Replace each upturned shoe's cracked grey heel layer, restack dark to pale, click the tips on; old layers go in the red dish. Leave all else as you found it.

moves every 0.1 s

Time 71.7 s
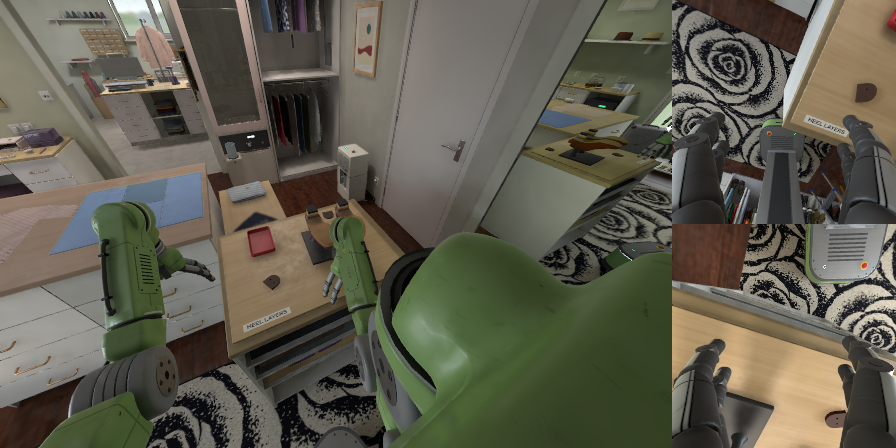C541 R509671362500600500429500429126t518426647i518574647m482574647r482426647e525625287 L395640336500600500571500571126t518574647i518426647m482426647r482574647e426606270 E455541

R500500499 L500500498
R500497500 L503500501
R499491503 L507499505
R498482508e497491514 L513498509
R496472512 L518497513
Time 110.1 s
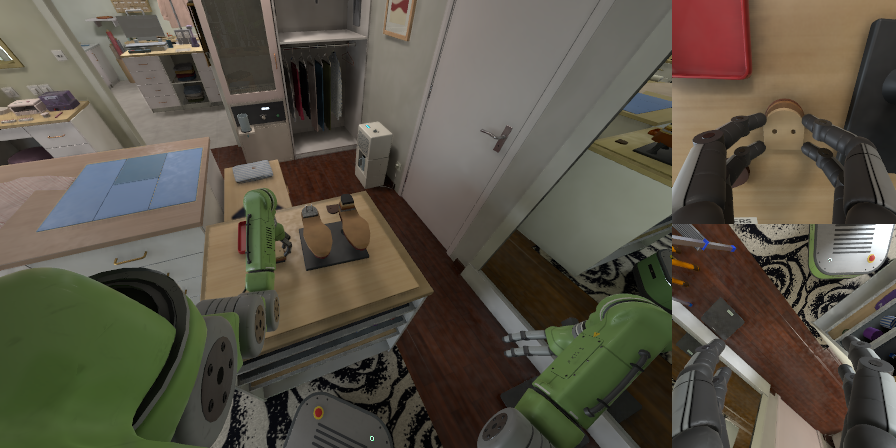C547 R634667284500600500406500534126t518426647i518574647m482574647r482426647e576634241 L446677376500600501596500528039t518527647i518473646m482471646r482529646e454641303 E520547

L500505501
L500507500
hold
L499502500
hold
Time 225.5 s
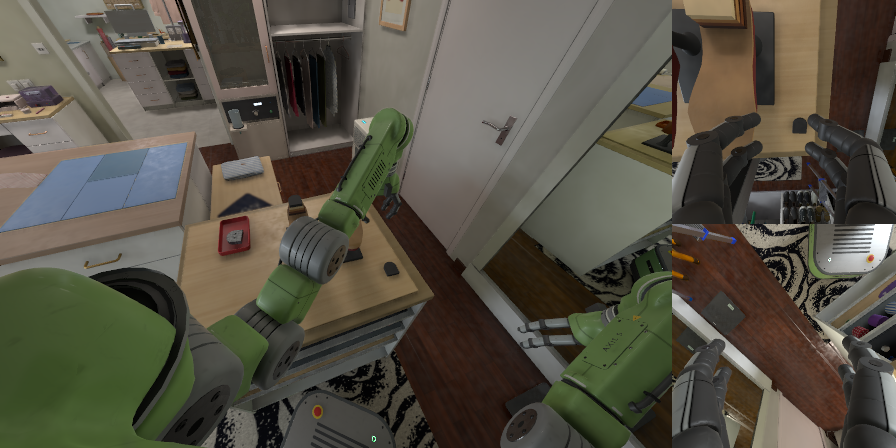C547 R634649285500600500406500534126t518426647i518574647m482574647r482426647e576615241 L534621368500600501597500525052t519534647i518466647m482467647r482534647e492585308 E520547

L538508459m500499500
L532517465
L524528473
L515542482
L508551489e500527492
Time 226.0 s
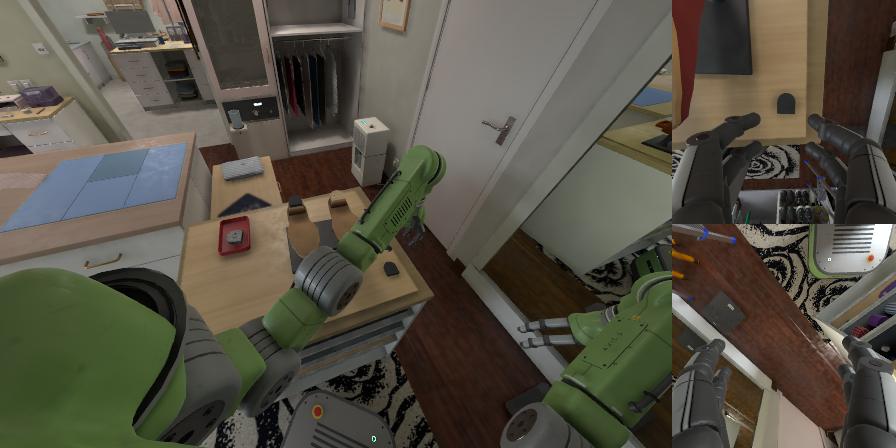C547 R633649285500600500406500534126t518426647i518574647m482574647r482426647e575615241 L548633353499600500597501525052t519534647i518466647m482466647r482534647e498596299 E520547

L503556495
L502555497
L501548498
L500538498
L499527498
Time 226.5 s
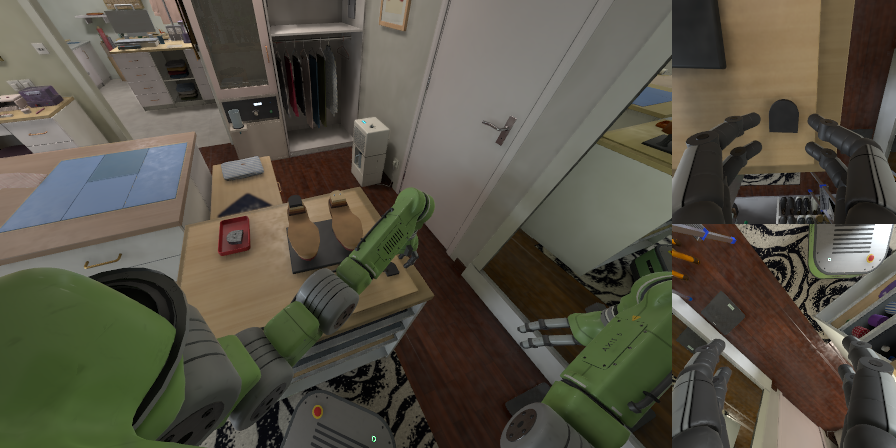C547 R633649285500600500406500534126t518426647i518574647m482574647r482426647e576615241 L549662351499600499597501525052t519534647i518466647m482466647r482534647e497611297 E520547

L499517499
L499508499
hold
hold
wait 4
L498500501
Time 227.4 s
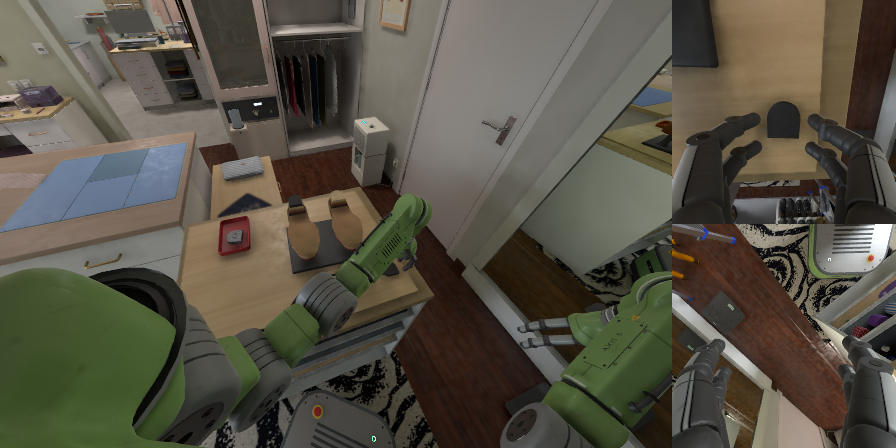C547 R633649285500600500406500534126t518426647i518574647m482574647r482426647e576615241 L550664351500600500597500525052t519534647i518466647m482466647r482534647e496614296 E520547

hold
hold
L499501499500501500500
hold
L499502499
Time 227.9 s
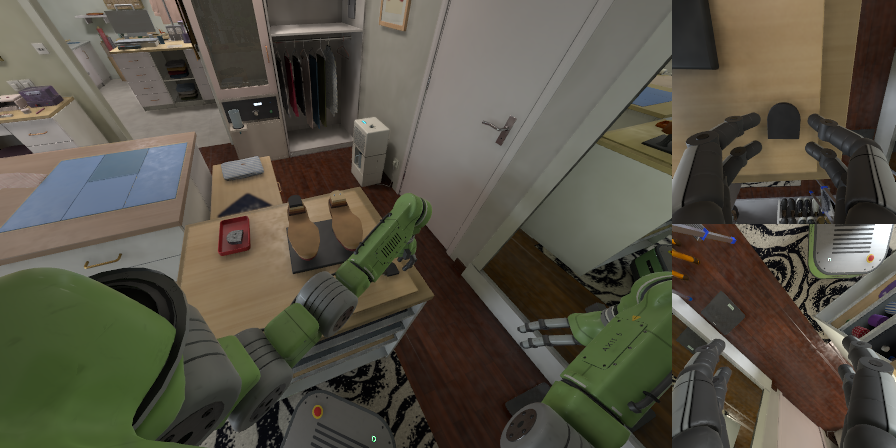C547 R633649285500600500406500534126t518426647i518574647m482574647r482426647e576615241 L549664351500600500597500524052t519534647i518466647m482466647r482534647e496614296 E520547

L499506500
L498511501t500497500i500503500m500503500r500497500
L498513501t500494500i500505500m500505500r500495500
L498512501r500495500
L499507500t500494500i500505500m500505500r500494500
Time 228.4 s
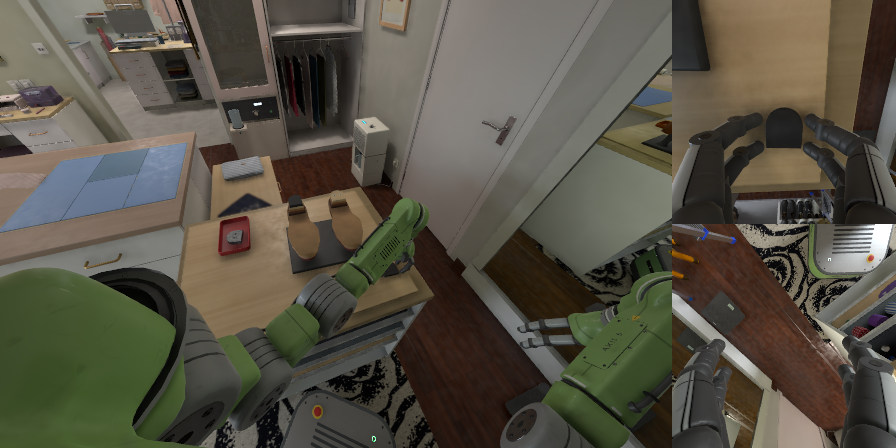C547 R633649285500600500406500534126t518426647i518574647m482574647r482426647e576615241 L549669352499600500597501524044t519529647i518469647m482469647r482531647e496616296 E520547

Lt500494500i500505500m500505500r500494500
L499502499t500494500i500505500m500505500
Lt500499500i500505500m500500499r500498500
Lt500496499i500504499m500504499r500495499
Lt500492497i500510497m500511497r500488497
Lt500487496i500516495m500518496r500482495
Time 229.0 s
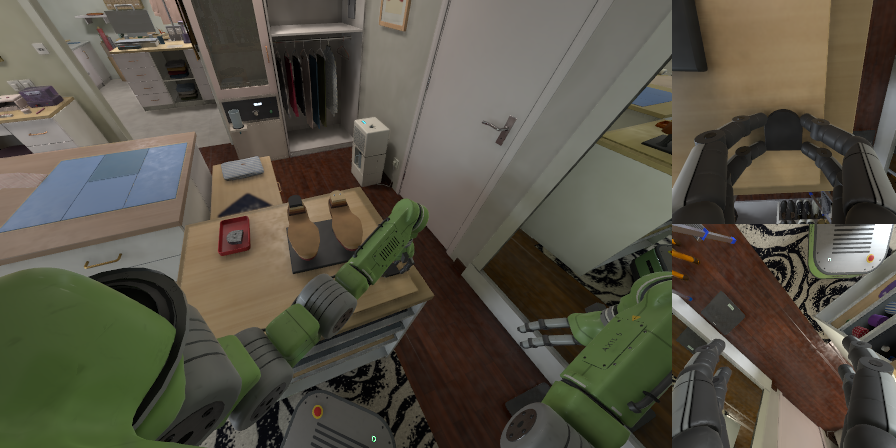C547 R633649285500600500406500534126t518426647i518574647m482574647r482426647e576615241 L549669352500600500597500524035t519524647i518474647m482472646r482528647e496616296 E520547

L498502499t500487496i500517495m500518495r500481495
hold
Lr500481495
L498501499r500482495
L498495499
L499487500
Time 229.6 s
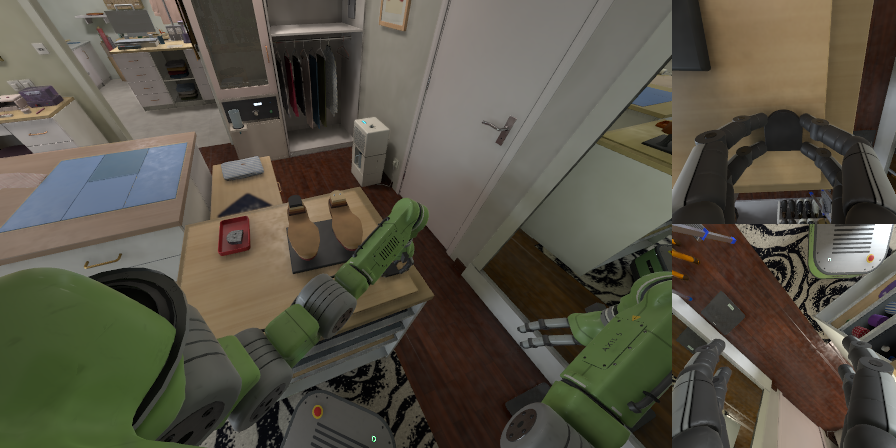C547 R633649285500600500406500534126t518426647i518574647m482574647r482426647e576615241 L549668352500600500597500524033t519524647i518474646m482473646r482528647e496616296 E520547

L499474500t500491497i500511497m500512497r500487496
L499464499
L499453500r500486496
L499446500t499490497i500514496m500515496r500485496
L497444502t499489496i500516495m500517495r500483495
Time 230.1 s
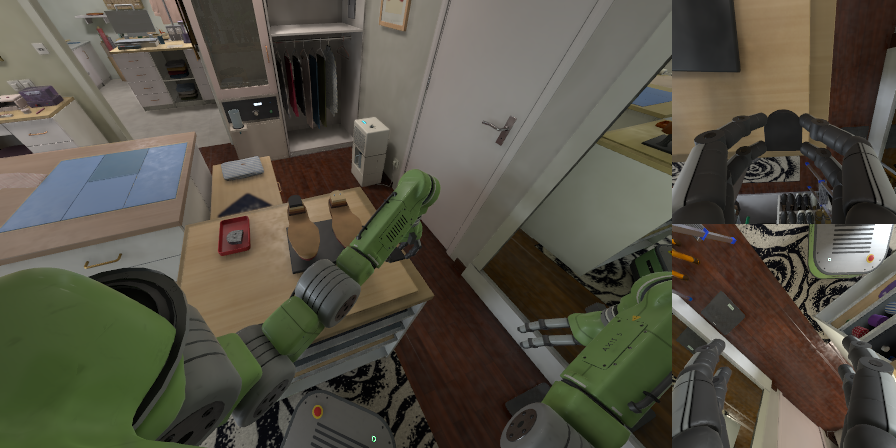C547 R633649285500600500406500534126t518426647i518574647m482574647r482426647e576615241 L549644352500600500597500524034t519524646i518474646m482473646r482527646e497604298 E520547

L494446504t500488496i500517495m500518495r500482495
L491455507t500488496
L487465511t500490497i500514496m500515496r500485496
L479475521t500491498i500512497m500513497r500487497
L470483530t500492498i500511497r500488497
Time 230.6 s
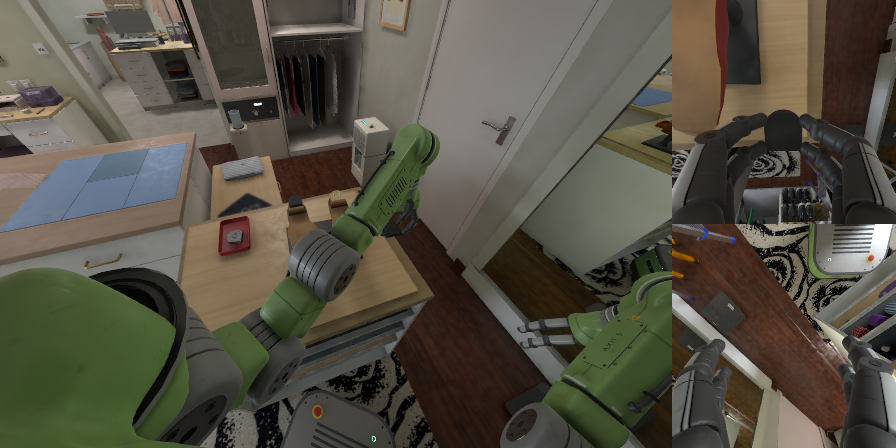C547 R633649285500600500406500534126t518426647i518574647m482574647r482426647e575615241 L542623360500600500597500524034t519524647i518474646m482473646r482527646e496587302 E520547

L462491537
L458497541m500512497
L457499543
L456500543i500512497m500513497r500487497
L458501541t500490497i500514496m500515496r500485496
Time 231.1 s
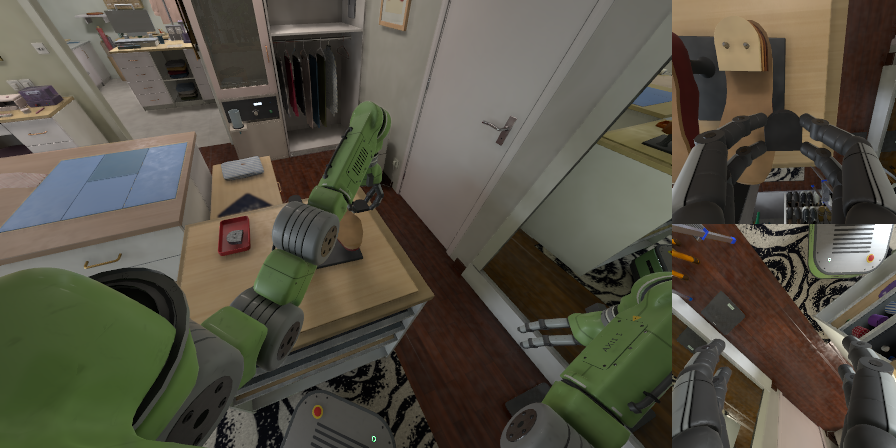C547 R634649285500600500406500534126t518426647i518574647m482574647r482426647e576615241 L522622381500600499597500524034t519524647i518474646m482473646r482528646e488581315 E520547

L460501539t500488496i500516495m500517495r500483495
L465500534m500518495r500482495
L472500527
L481500518
L488500511
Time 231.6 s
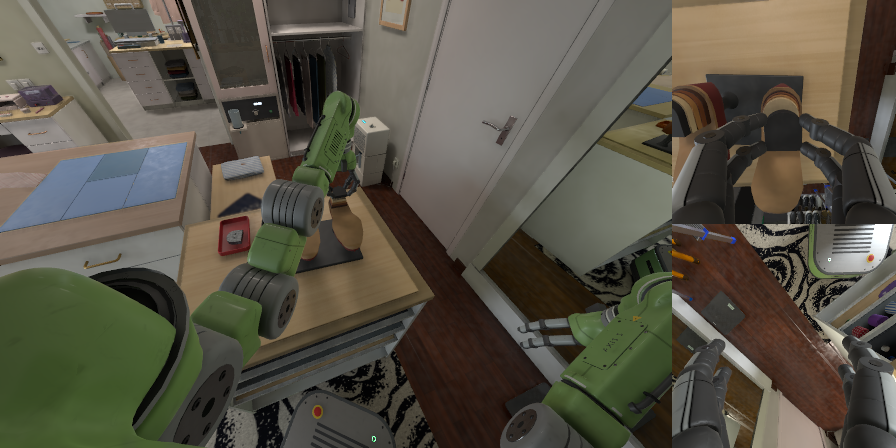C547 R634649284500600500406500534126t518426647i518574647m482574647r482426647e576615241 L505622398500600499597501524033t519523646i518474646m482473646r482527646e482577326 E520547

L494500504t499490497i500514496m500515496r500485496
Lt499492498i500511497m500513497r500488497
L499501499501500500500
hold
Lm500513497
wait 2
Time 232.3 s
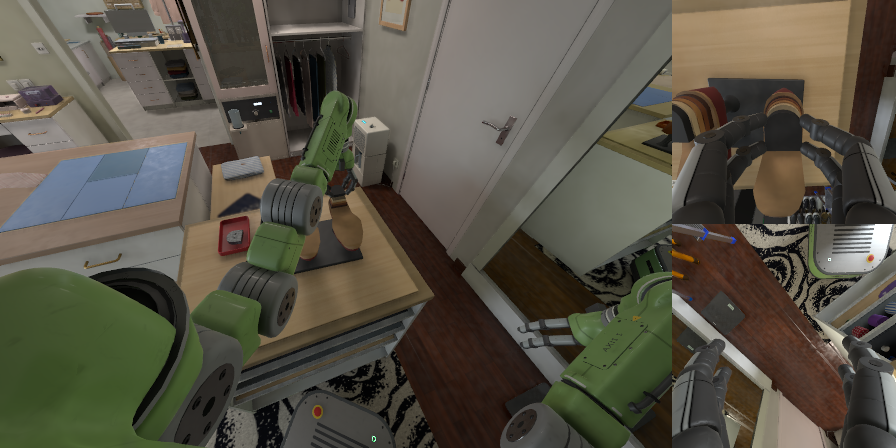C547 R634649285500600500406500534126t518426647i518574647m482574647r482426647e576615241 L504622400500600500597500524034t518524647i518474646m482473647r482527646e481577327 E520547

hold
hold
L500500497
hold
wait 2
L499503499500501500500t500486495i500519494m500520493r500481494
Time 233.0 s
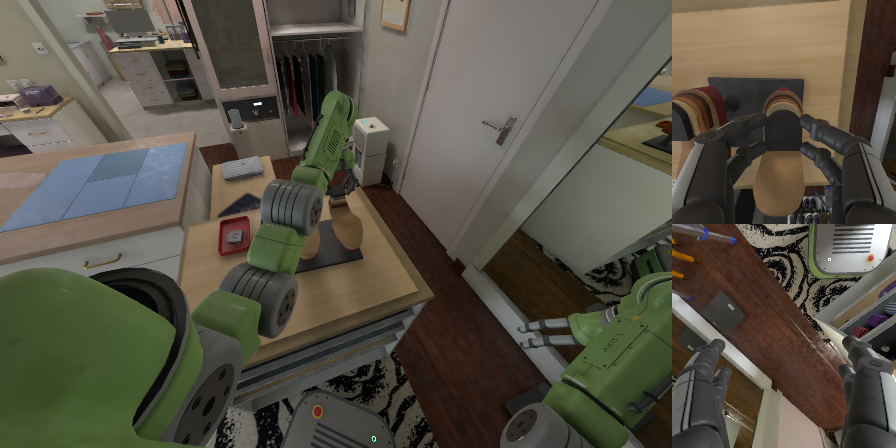C547 R634649285500600500406500534126t518426647i518574647m482574647r482426647e576615241 L504622399500600500597500524034t518524647i518474646m482473647r482527646e481577327 E520547

L498505500500503500500t500480493i500528490m500529489r500472490
L498506500t500479492i500528489m500530488r500471489
L499506499i500528489
L499509498t500480492r500471489
L499512498
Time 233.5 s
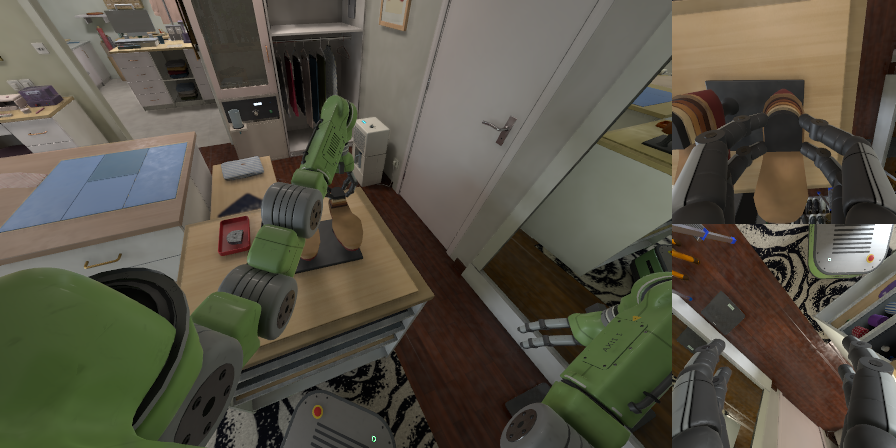C547 R634649285500600500406500534126t518426647i518574647m482574647r482426647e576615241 L504624400500600501598500521032t519523646i518475646m482473646r482527646e481579327 E520547

L499516498t500478491i500531487m500533487r500467487
L499520498t500475489i500535484m500536484r500464484
L499524499t500472487i500538482m500539482r500460481
L499525499
L499526499r500461482
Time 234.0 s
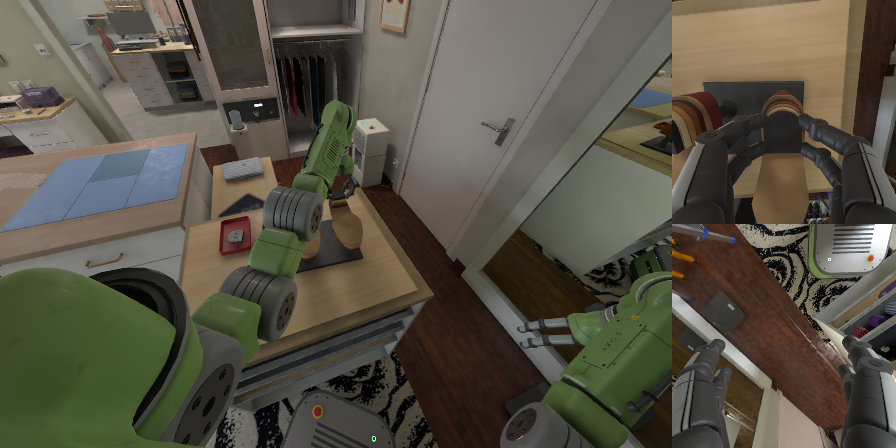C547 R634649286500600500406500534126t518426647i518574647m482574647r482426647e576615243 L504626402500600503598499521031t519522646i518475645m482473645r482526645e481582329 E520547

L499524499t499473488
L498519499
L498512499
L498505499
L499500498
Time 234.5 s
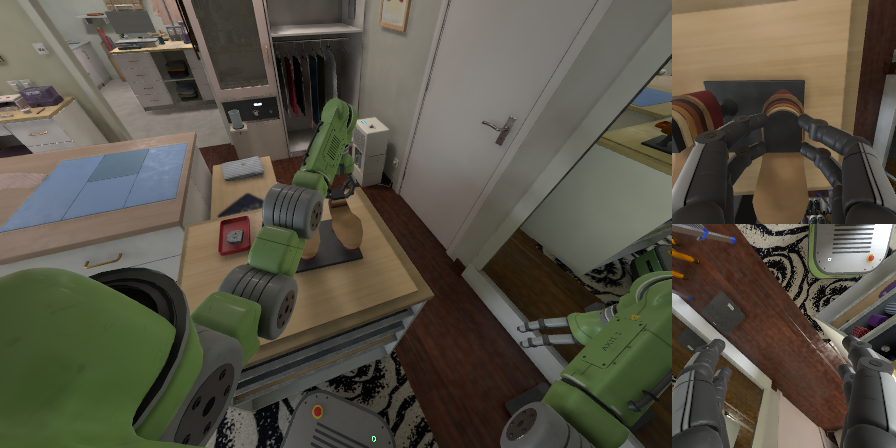C547 R634649285500600500406500534126t518426647i518574647m482574647r482426647e576615242 L504626400500600500598500521031t519522646i518475646m482473645r482526645e481580328 E520547

L499499498
hold
Lt500476490i500535485m500536485r500465485
Lt500481493i500527490m500529490r500472490
Lt500486495i500521493m500522493r500478493
L499501498t500495498i500508498m500508498r500492498
Lt499500500i500501500m500500499r500499500
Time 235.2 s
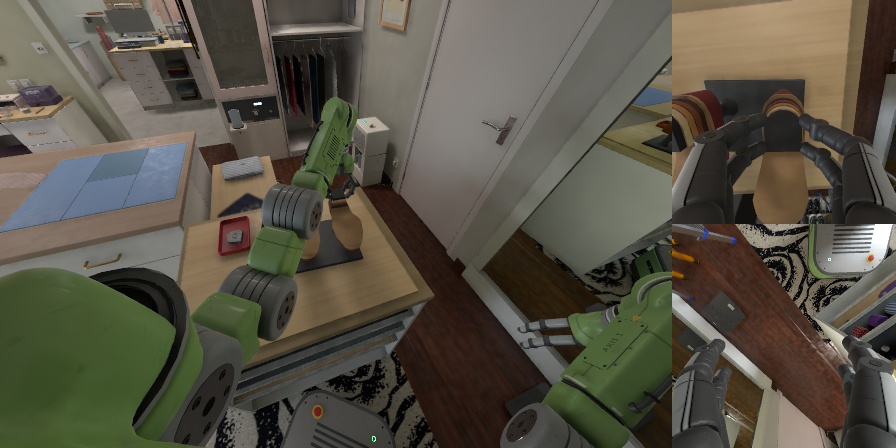C547 R634649284500600500406500534126t518426647i518574647m482574647r482426647e576615241 L504625399500600500598500521034t519524646i518474646m482472646r482528646e481580327 E520547

L499502499t500501500i500499500m500499500r500501500
Lt500501500i500499500m500499500r500501500
Lt500502500i500498500m500498501r500501500
Lt500507500i500495500m500495500r500505500
Lt500509500i500493500m500493500r500507500
Lt500507500i500495500m500495500r500506500
L499500498m500499500r500502500
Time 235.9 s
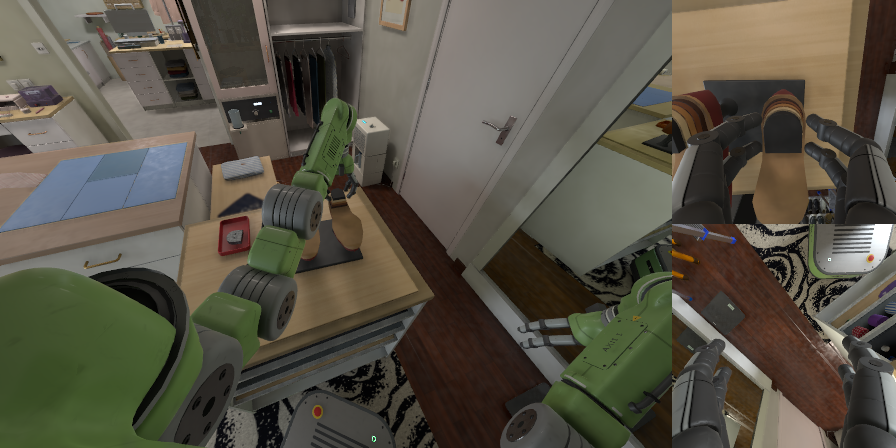C547 R634649285500600500406500534126t518426647i518574647m482574647r482426647e576615241 L504626400500600500598500521048t519532646i518468646m482466646r482533646e481580327 E520547

hold
L499499498
L499494499
L500486499t500504500i500496500m500497500r500503500
L507478497t500509500i500491500m500492500r500508500
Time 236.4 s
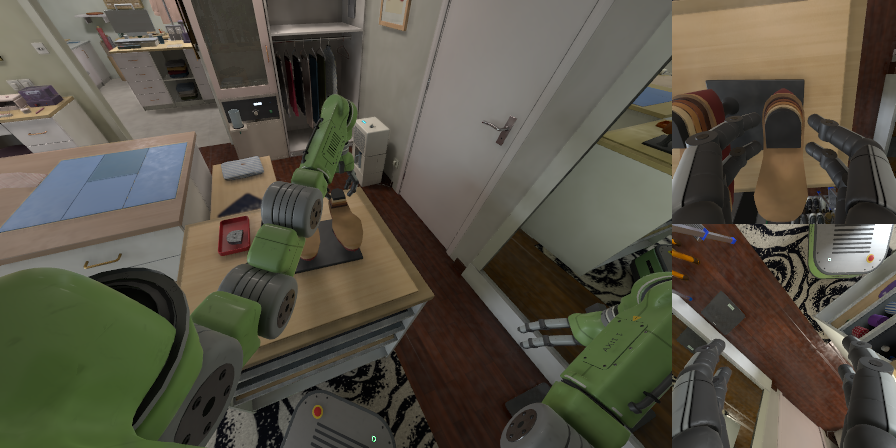C547 R634649285500600500406500534126t518426647i518574647m482574647r482426647e576615241 L504624400500600500598500521051t519534646i518466646m482466646r482534646e481578327 E520547

L516472494t500514500i500486500m500486500r500514500
L528469491t500513500i500486500m500486500r500514500
L536469488
Re501496501 L536472488t500504500i500495500e522486504
L531476490
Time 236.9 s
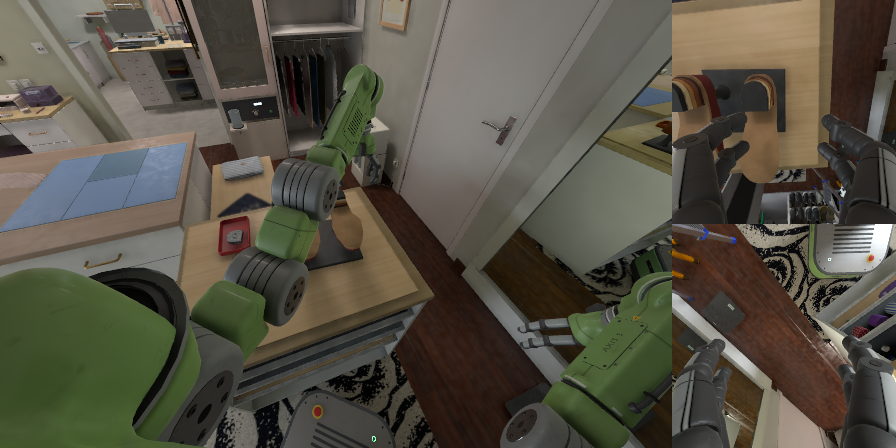C547 R633649285500600500406500534126t518426647i518574647m482574647r482426647e576615241 L519606396499600500598501521083t519550646i518450646m482450646r482550646e489567327 E520547

L522483493
L512489495
L504496497
hold
L498501498
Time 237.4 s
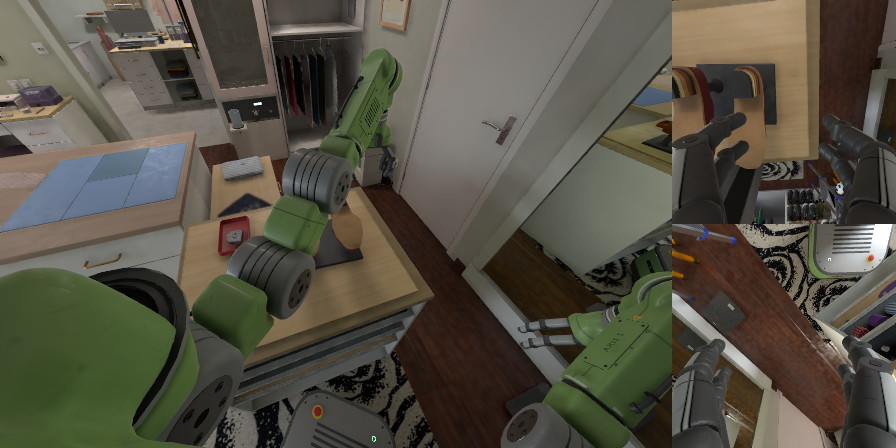C547 R633649285500600500406500534126t518426647i518574647m482574647r482426647e576614241 L526600394499600500598500521084t519550646i518450646m482450646r482550646e494562327 E520547

hold
hold
hold
hold
hold
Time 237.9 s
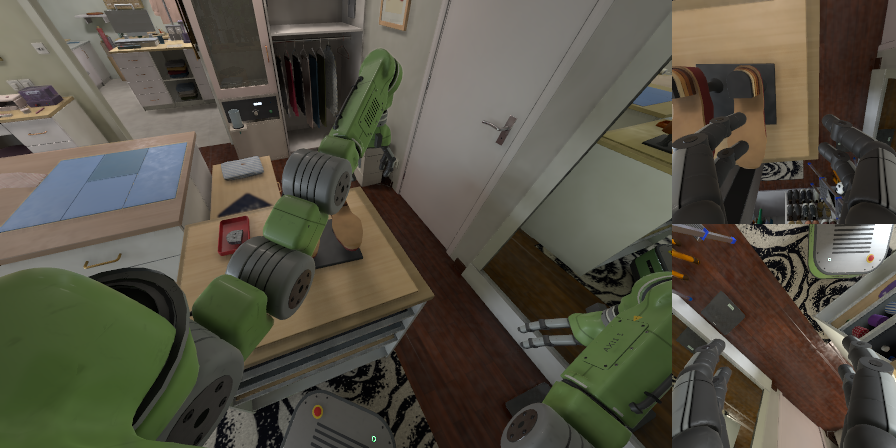C547 R633649285500600500406500534126t518426647i518574647m482574647r482426647e576614241 L526600394500600500598500521084t519550646i518450646m482450646r482550646e494563327 E520547

hold
hold
hold
hold
hold
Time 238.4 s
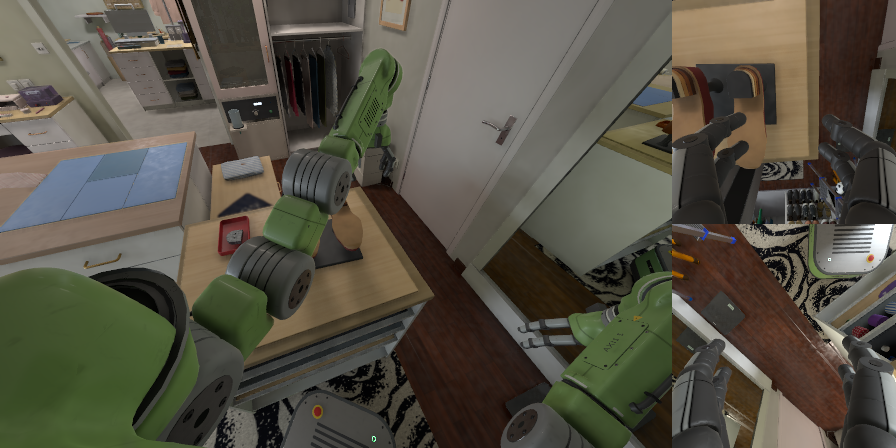C547 R633649285500600500406500534126t518426647i518574647m482574647r482426647e576614241 L526600394500600500598500521084t519550646i518450646m482450646r482550646e494563327 E520547

done
